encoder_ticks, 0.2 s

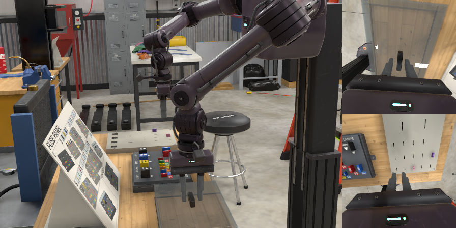R joints 66 64 -90 113 -74 -18 143, 381 -269 116, 0 0 -100, -12 -99 0, 14. L joints 82 55 -121 95 -53 -8 32, 426 311 45, 0 0 -100, 99 -12 0, 32. Torso joints 938. Base. Camera 697 1354 565, -20 -94 -26, -98 22 -3
2800,2774,1028,3331,1206,1845,3677,14,2979,2678,674,3129,1447,1959,2407,32,938,0,0,2048

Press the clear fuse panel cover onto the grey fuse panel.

2800,2774,1028,3330,1206,1845,3677,14,2979,2678,675,3127,1446,1961,2412,0,938,0,0,2048
